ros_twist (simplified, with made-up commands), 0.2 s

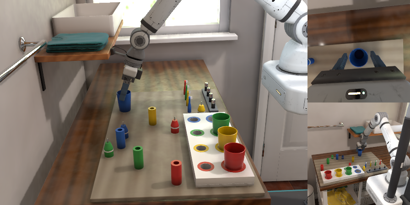R 727 -3 83, 34 0 -94, -1 -100 0, 72. Base. Camera 606 1225 570, 0 -92 -40, -100 1 -4

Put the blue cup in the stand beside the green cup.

twist: {linear: {x: 0.000, y: 0.000, z: -0.016}, angular: {x: 0.00, y: 0.00, z: 0.00}}
gripper: {position: 0.052}
cmd_vel: {linear: {x: 0.000, y: 0.000}, angular: {z: 0.00}}
